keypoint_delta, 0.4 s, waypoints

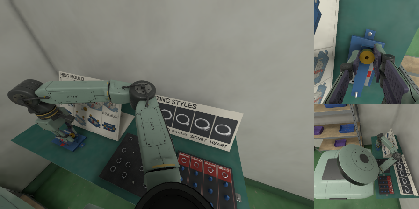R -412 454 290, 0 100 0, -11 0 -99, 25. Base. Head 20 42. Camera 1335, 0 67 74, 100 0 0

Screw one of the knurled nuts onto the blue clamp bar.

R499503501498501475504501524 B500500500 E499500
